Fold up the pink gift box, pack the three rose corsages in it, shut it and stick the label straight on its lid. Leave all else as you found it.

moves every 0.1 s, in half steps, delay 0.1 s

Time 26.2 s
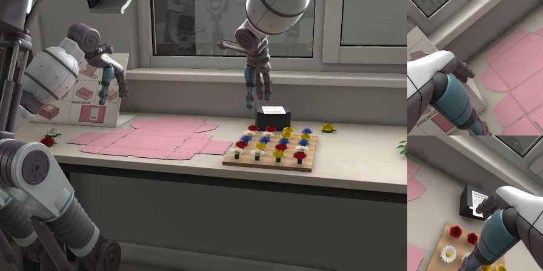C515 R542573625501600500538500592119t521486652i530630654m506630655e557460504 L415579668500600500462500408118t521513652i530370654m506370654e329592594

hold
B498499500
B492497501
B483493503
B474489504
B465485505
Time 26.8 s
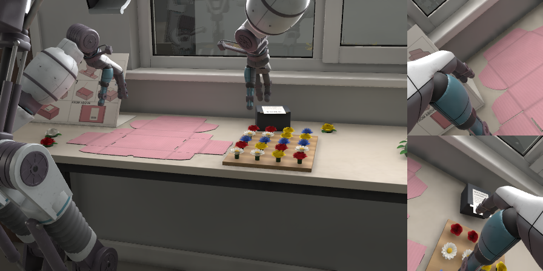C515 R541573620501600499538500593119t521486652i530630654m506630655e558460499 L414579662500600499462499407118t521513652i530370654m506370654e329592587

B458482506
B451479508
B445476509
B441474509
B437473509
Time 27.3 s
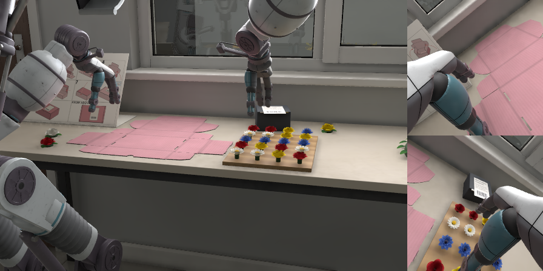C515 R540573596501600500535500594119t521486652i530630654m506630655e559460476 L411579635500600499465499406118t521513652i530370654m506370654e328592557

B434472510
B432471510
B432471510
B433471510
B435472510
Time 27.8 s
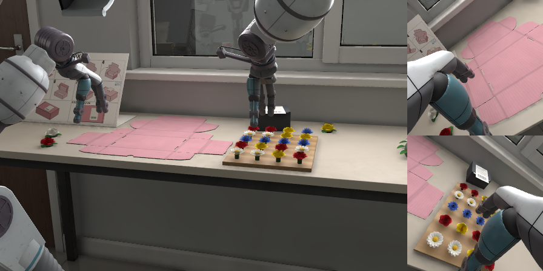C515 R539573564501600500532500595119t521486652i530630654m506630655e562460444 L409579598500600500468500405118t521513652i530370654m506370654e329592518

B438473510
B442475509
B447477508
B454480507
B461483506
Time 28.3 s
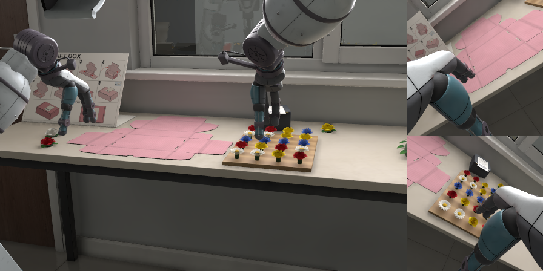C515 R539572539501600500529500596119t521486652i530630654m506630655e566460422 L408578569500600500471500404118t521513652i530370654m506370654e330592490

B468487505
B476490504
B485494502
hold
hold
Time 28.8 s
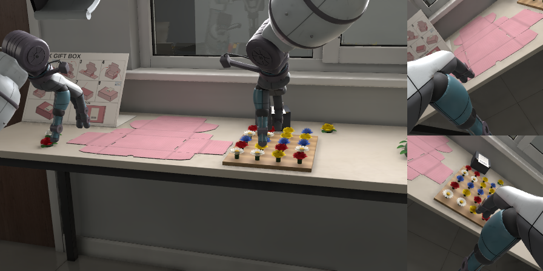C515 R539572526501600500528499596119t521486652i530630654m506630655e568460408 L408578555500600500472500404118t521513652i530370654m506370654e331592472

hold
hold
hold
hold
R501508498 L501508498e508508492
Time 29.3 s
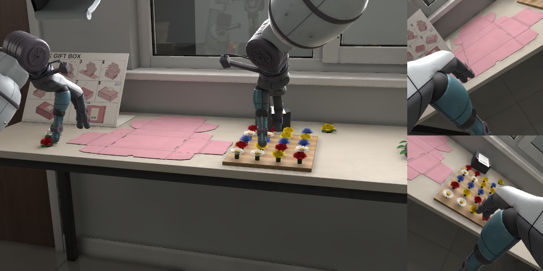C515 R539573527501600500528500596119t521486652i530630654m506630655e568460409 L408579556500600500472500404118t521513652i530370654m506370654e331592472

R498526499498500499500e501542490 L499526498498500499500e523526477
R499546498498500501500e501562488 L499546498498500501500e535546468
R498552499e502564494 L501550496e540556467
R502546501e502546501 L502546501e541554472
R499538502e501536502 L499538502e539550477
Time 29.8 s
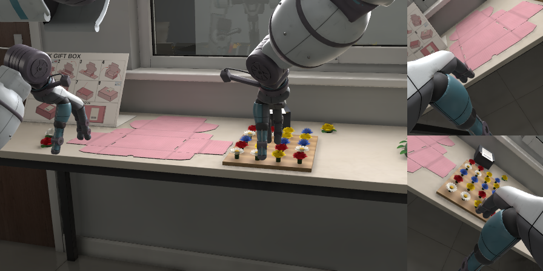C515 R539582526500600499528501596119t521486652i530630654m506630655e568471407 L408588555499600499472498404118t521513652i530370654m506370654e337600466

R501522504502500499500e499520504 L499524504502500499500e543546487
R501506504e498508499 L501508504e537528491
R501496502 Le524510496
hold
hold
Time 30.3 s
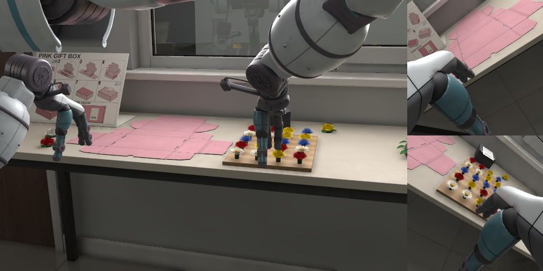C515 R539585527501600500528500596119t521486652i530630654m506630655e568475407 L408592556500600500472500404118t521513652i530370654m506370654e346609463

hold
L500500500
Li498500500m500510500
Li496500500m500537493
Li493500499m501564468
Li494500499m502561450
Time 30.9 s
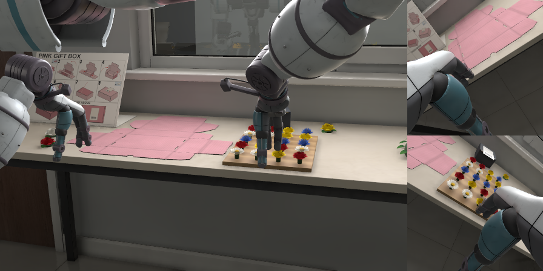C515 R539586527501600500528500596119t521486652i530630654m506630655e568476407 L408592556500600500472500404109t521514652i527371653m506396651e346609463

Lm503536449
hold
hold
Lm500500496
Lm500500498
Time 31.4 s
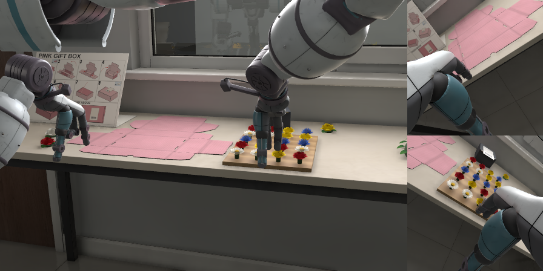C515 R539586527501600500528500596119t521486652i530630654m506630655e568476407 L408592556500600500472500404085t521514652i522371653m508445594e346609463

hold
Ri498500500m500484500
Ri495500500m500452488
Ri493500499m502431459
Ri494500499m503445442
Rm503473453
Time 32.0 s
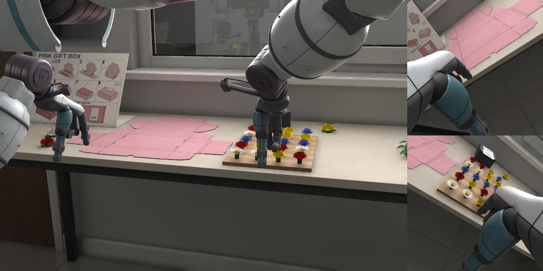C515 R539586527501600500528500596088t521486652i523629653m507560616e568476407 L408592556500600500472500404085t521514652i522371653m509446593e346609462

hold
Rm500499493
Rm500500498
hold
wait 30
R492498523t500503501i500489502 L499500520t500497501i499511502e483498533
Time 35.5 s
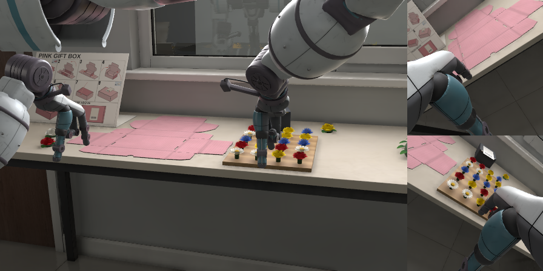C515 R539586527501600500528500596085t521486652i522629653m509554593e568476407 L408592556500600500472500404085t521514652i522371653m509446593e346609462

R484498545498500499500t500507501i500486502 L497500543498500501500t500493501i499514502e464494567
R480500559t500510501i500485501 L495502559t500490501i500515501e453490589
R479500563498500501500t500511500i500488500e492670508 L496502563t500489500i500512500e453486589
R476498566498500501500t500510500i500489500e484666529 L496502563496500501500t500490500i500511500e451482590
R472496575496500501500t500510500i500489495 L494498571t500490500i500511495e464476590
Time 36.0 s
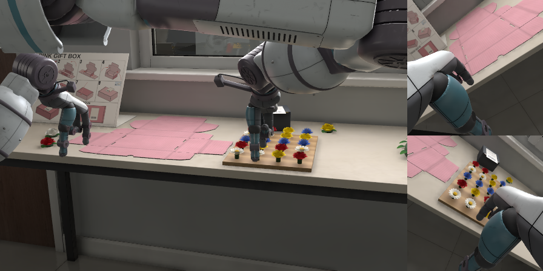C515 R534585541500600498528502596061t522500653i522608654m509554593e567511409 L407592569498600498472497404061t522500653i521392654m509446593e335606483

R468498582t500510500i501490490 L492500583496500499500t500490500i501511490e486480577
R464500590496500501500t500510499i502491485 L493502589496500499500t500490499i502510485e505484566
R466496590496500499500t500510494i502491486 L495500590496498499500t500490494i502508486e515482562
R466496590496500501500t502512486i501496492 L493500589498498501500t502488486i502503492
R466496590t502511482i501496496 L493500589498500501500t502489482i501503496
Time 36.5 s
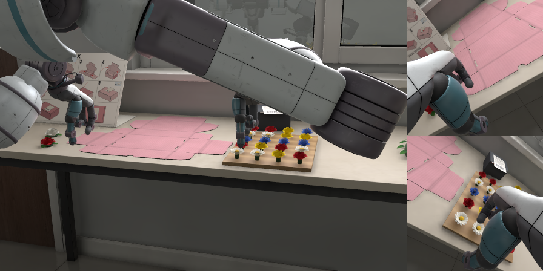C515 R527584560499600494527506596038t522515650i524592637m509554593e560538427 L406592589498600494473493404038t522485650i524408637m509446593e335602498

R466496590496500501500t501506488 L493500589498500501500t501494488
R466496590t500503493 L493500589498500499500t500496493
R466498590496500499500t500499502 L495502590498500499500t500501501
R466498590496500499500t500502501i500497499m500500498 L495502590498500501500t500498501i500504499m500500498
R466498590498500501500t501500498i500501500m499500500 L493500589498500501500t500500499i500501500m499500500
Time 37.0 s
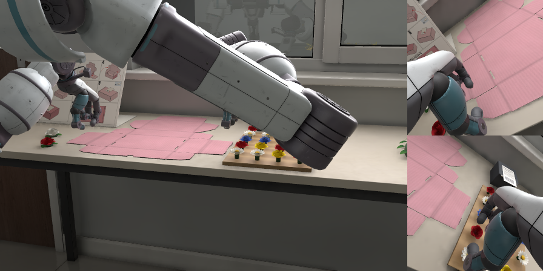C515 R518584583498599490527511596029t524523636i525590635m509554593e550552455 L404592611497599490473490404028t524477635i525410635m509446593e339596514

R467502591498500501500t500500499i499500500m500500501 L493500589498500499500t500500499m500500501
R470512589t500503499i500498500m500500499 L493502589498500499500t500497498i500502500m500500499
R474522588498500499500t500501499i500501500m501500500e457504582 L495506590498498499500t501498499i500499500m501500500
R480536584t500501499i500499500 L495512588
R487546581t500501499i500502500m500500501 L498518586500500500500t500500499m500500501
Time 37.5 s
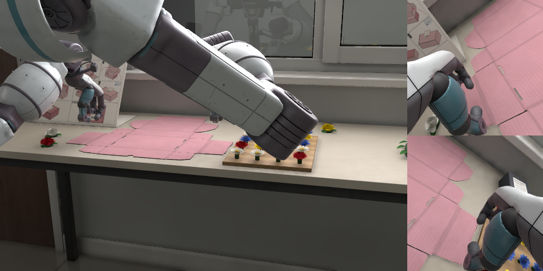C515 R510587609496599486527514595026t524525634i525589635m509554592e537556483 L402594637496599486474486405024t524474634i525411635m509446592e344585532

R491554574502500501500 L499524582i500499500
R494554569 L500526577
R496550555 L500526562
R497538541 L500520546
R501520521 L502512525
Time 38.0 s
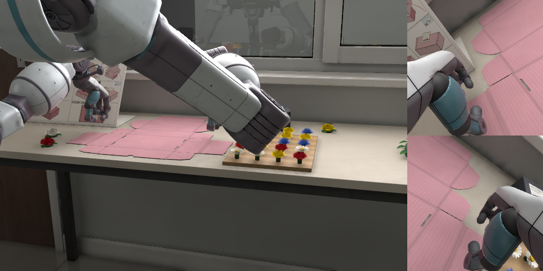C515 R508599625496599486527515595025t524527633i525590635m509554593e526558496 L402600654496599485474485405025t524474633i525410635m508446593e348578542

hold
R502500499
hold
hold
hold
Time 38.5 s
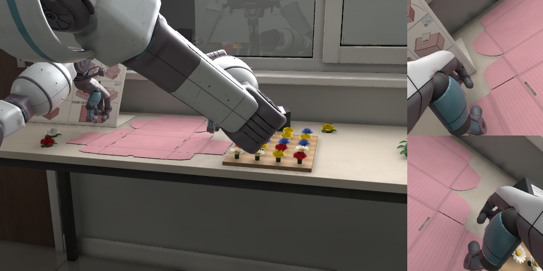C515 R508600626496599487527514595025t524527633i525590635m509554593e526558496 L402600655496599487474486405025t524474633i525410635m508446593e348577542

L498500501
R502502501 L498500501
L499500502
hold
hold
R500502500 L501504498
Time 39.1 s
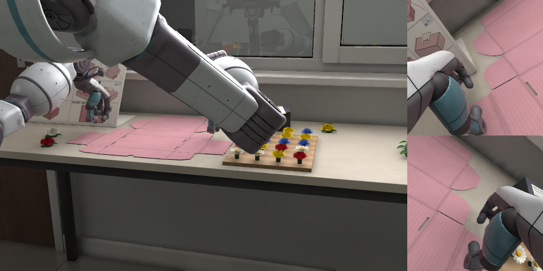C515 R508600626496599487527514595025t524527633i525590635m509554593e526558496 L402600656496599487474486405025t524474633i525410635m508446593e348577542

R499518498 L497518495
R497536497 L496536491
R497542495 L496540491
R497532495 L498534491
R496518484 L496518484
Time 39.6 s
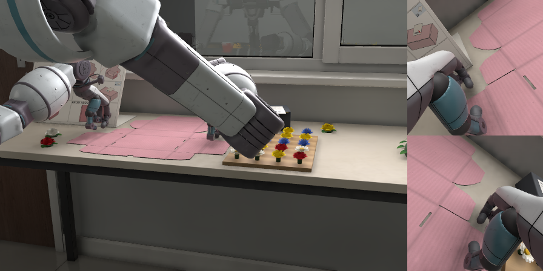C515 R508607625496599487527514595025t524527633i525590635m509554593e524561494 L401607654496599487474486405025t524474633i525410635m508446593e347580539

R491510471e515506475 L493510473
R487508455 L488504460
R485508446 L486502451
R484508442i499500502 L485500446
R486506443 L485500446
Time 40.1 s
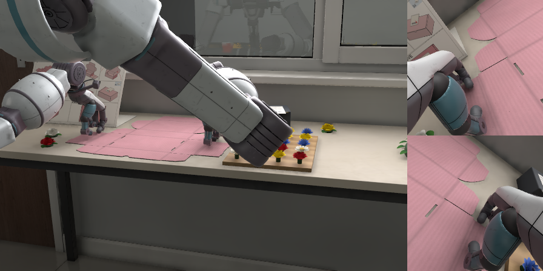C515 R505608616496599488527512595025t524527633i525590634m509554593e528562488 L398608645496599487474487404025t524474633i525410635m508446593e344585533

R486506444 L485502448
R487508449 L486502453
R490508466 L491502471
R496508484
hold
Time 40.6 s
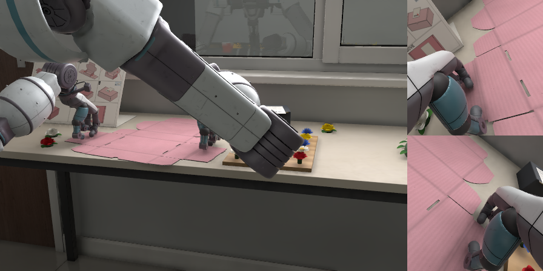C515 R502608606496599488527512595025t524527633i525590635m509554593e532565478 L395608634496599487474487404025t524474633i525410635m508446593e338590524

L501502502
Ri499501502
hold
Ri499502502
L502500501
hold
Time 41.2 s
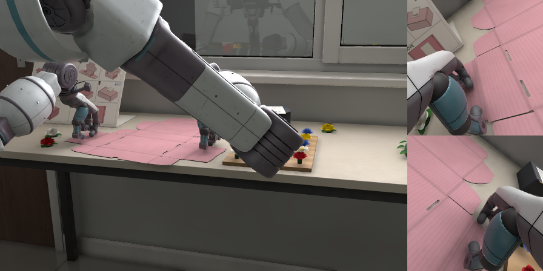C515 R502607606496599488527513595025t524527633i525590635m509554593e532565478 L395608634496599487474486405025t524474633i525410635m508446593e338590524

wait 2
Ri499502501 L507484520500504500500
L516472541500508500500
L525474569500516500500
L528494580500520500500
Ri499502501 L527504584500520500500
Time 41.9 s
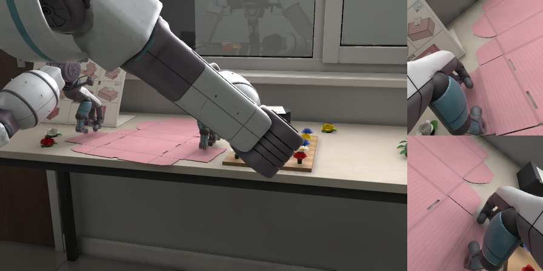C515 R502608605496599488527513595025t524527633i525590635m509554593e532565478 L398605642495599487468486406025t524474633i525410635m508446593e341586532

L522512572500516500500
L513520543502510501500
L503528513
Ri499503502 L493524488
L486514474
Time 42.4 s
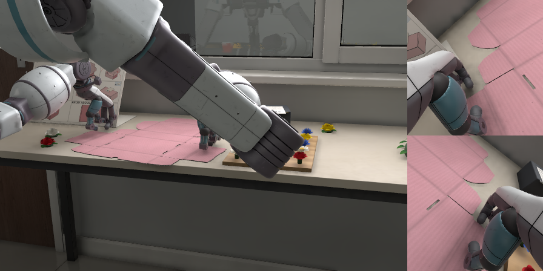C515 R502608606496599488527513595025t524527633i525590635m509554593e532565478 L403609655493599487457485411025t524474633i525410635m508446593e345578541

L480506457501494498500
L477504446500488500500
L476504442500484500500
Ri499503502 L480502443498482499500
L480502443498482499500
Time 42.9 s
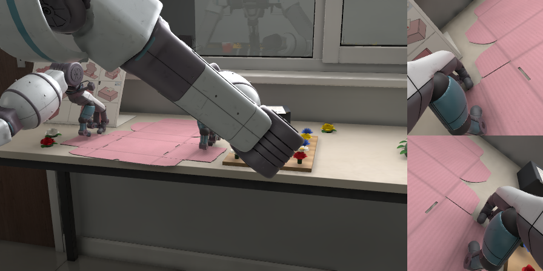C515 R502608605496599488527513595025t524527633i525590635m509554593e532565478 L398610645495599488463487408025t524474633i525410635m508446593e340585532

L483502448498484501500
L488502466
hold
hold
hold
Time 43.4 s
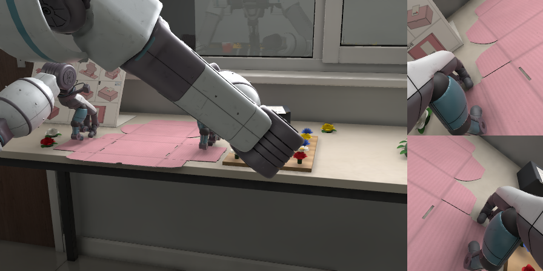C515 R502607605496599488527513595025t524527633i525591635m509554593e532565478 L394609634496599487473486405025t524474633i525410635m508446593e337590524

L502502501500500500500
R499506502 L501500502
R500492515 L504486516500498500500
R501476527498496499500 L509470527500500500500
R500468531500488500500i500501500 L511466528501510498500
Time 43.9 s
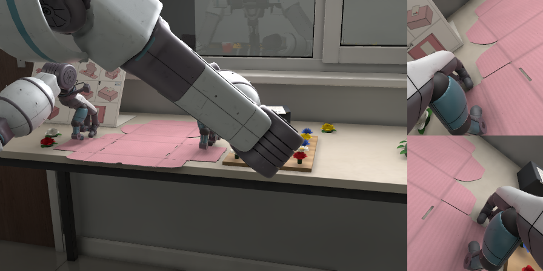C515 R502607606496599488527513595026t524527633i524591636m509554593e532565479 L395609635496599487474486405025t524474633i525410635m508446593e338590525

R498470522504480501500i500498499 L512474518503522495500
R494482513507472504500 L510486509506532493500
R495490511509466505500i500498499 L511492507506536493500
R495500511509464505500 L511500507506536493500
R494502513509464505500e513488497 L512504507505536491500
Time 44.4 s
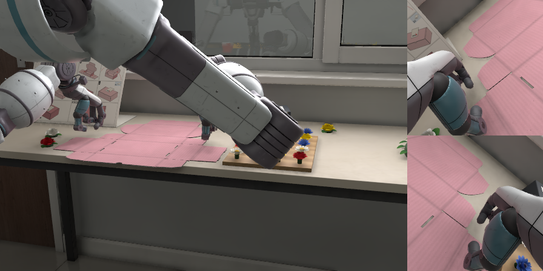C515 R501601612497600491504509599026t524526633i525591636m509554593e533561482 L398603640497600491452491413025t524474633i525410635m508446593e336586531

R493504512509464505500 L511504505505536491500
R493502511509464505500 L511500507505536491500
R493502511509464505500 L511502507506536493500
R495500511509464505500 L512502507506536493500
R494502513507464504500 L511502507505536491500
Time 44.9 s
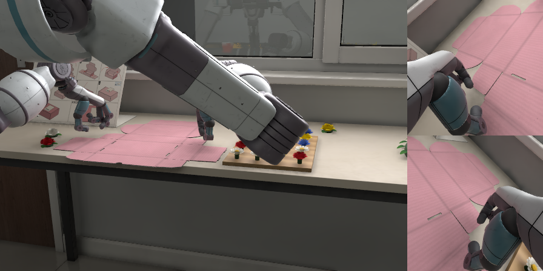C515 R499602615496600498472501596026t524526633i525590635m509554593e535559482 L401603642501600496426498432025t524474633i525410635m508446593e332583534

R495502511507464504500 L511502507505536491500
R493502512509464505500 L509502506505536491500
R493504511509464505500 L511502507504536493500
R493504511507464504500 L511502507504536493500
R495502511507464504500 L512502507506536493500
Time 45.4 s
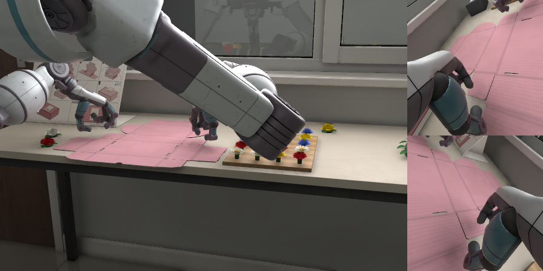C515 R497602619493600503443493582026t524526633i525590635m509554593e533558487 L404604644507600499409506460025t524474633i525410635m508446593e332578539

R494502513507464504500 L511502507506536493500
R493504512507464504500 L511502507504536493500
R494504513508464502500 L511502507504536493500
R495506511508466502500 L511506507504534493500
R496518507506474502500 L507518504503524495500
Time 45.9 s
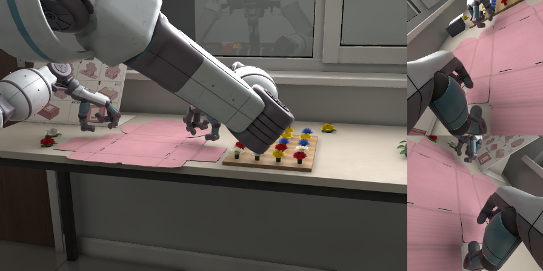C515 R496603622489599507422487561026t524526633i525590635m509554593e529557493 L407604646513599500402513488025t524474633i525410635m508446593e335573545

R497530503503486503500 L505530503501514496500
R499532502500494500500 L502534501
R502526501 L500524500
R500516500 L500514500
Rt499499501
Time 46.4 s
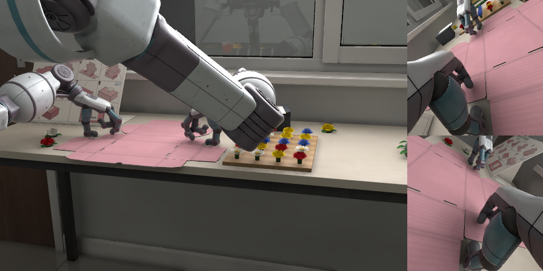C515 R495608623487599508415484550025t525527632i525590635m509554593e525557498 L408610646516599500401516500025t524474633i525410635m508446593e337571547

Lt501501501
Rt500498502 Lt501501502
R498512501t500497502 L502510501500500500500
R489512503 L511508497t501502502
R480510507 L520508495t501502502
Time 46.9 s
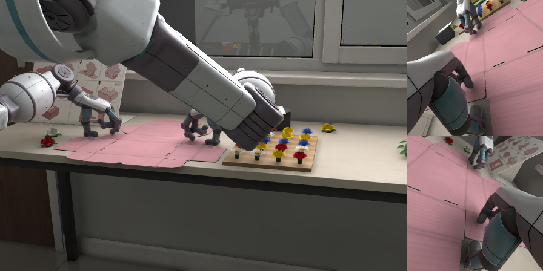C515 R495608623488599508415485550025t524527632i525590635m509554593e525557498 L408610646515599501401515501024t524473632i525410635m508446593e337571548

R475510508 L524508494
R475510508t501499502e493502502 L522508496
R480510505 L519508497
R484510504t501500502 L518508496
R484508504 L516504496
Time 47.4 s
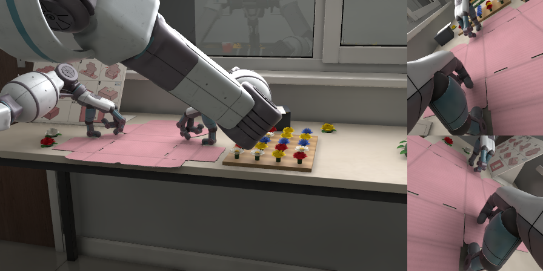C515 R492607624488599508415486550028t523524634i525590635m509554593e524556499 L412609645515599501401515501027t524476634i525410635m508446593e339571547

R484502504t502502500 L513500497
R486496505t502504499 L513492497t502497499
R487488503501502504500t503505498 L513486497t503495498
R484478504501506504500t503507497 L516476496501494498500t503494497
R480470505501512502500t503508496 L518470494501486498500t503493496
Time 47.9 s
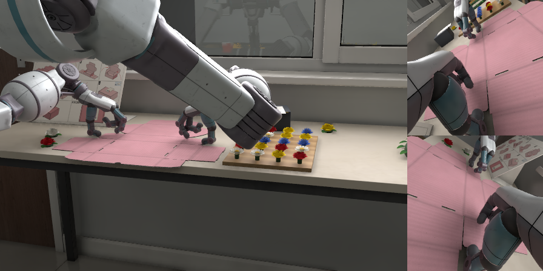C515 R491606624487599507414485550031t523521636i525590635m509554593e524556499 L413608645515599500401515501030t523479636i525410635m508446593e339571548

R475468508501522502500t503509496 L524468494499478498500t503491495
R470468511501530502500t503510495 L530470496499470498500t503491495
R463470515499536502500t504511495 L539472494499464498500t504490495
R456476519499538502500t505511495 L545478493499460498500t504491496
R449486521501540502500 L549488494501458498500
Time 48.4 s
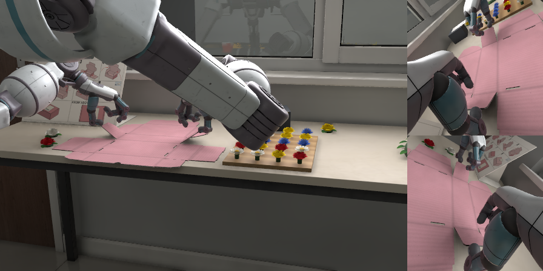C515 R489596626489599510425485565028t523524632i525590635m509554593e527556496 L416597645515599503403515482025t523474631i525410635m508446593e338574545

R449496521502542501500 L549496494500458500500
R449504521502542501500t501503502e492518492 L553502494501458498500t502499502
R449512521502542501500t499500504 L556510492501458498500t501501503
R452522518502540501500t498497504 L552520493502460499500t499503504e528530466
R452522516504540501500t498496503 L550522493502460501500t499504504e513520474
